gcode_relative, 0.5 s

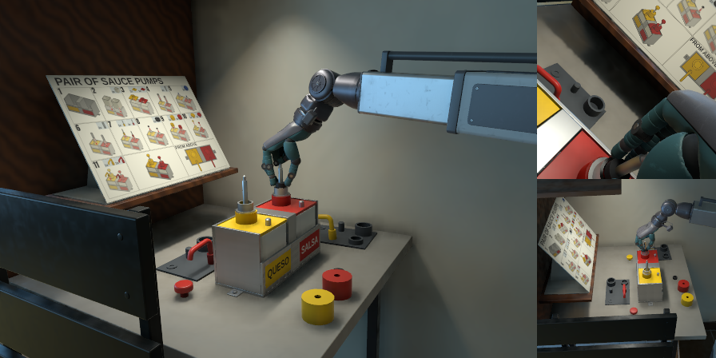R 742 -245 181, 0 -1 -100, 100 0 0, 17, tips 14 30 122, 24 61 123, 6 62 123, -8 29 64, -17 31 56. Base. Camera 385 603 388, 40 -89 -22, -91 -41 -3

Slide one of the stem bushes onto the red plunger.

G91 G1 X-0.1 Y-0.2 Z0.1 A0.0 B-0.1 C-1.1 S22.2
M100 (thumb) -0.5 -8.2 1.6
M100 (index) 0.2 5.6 0.3
M100 (middle) 0.0 7.0 1.7
M100 (ring) -0.2 -0.3 2.0
M100 (little) 0.4 -0.3 -1.2
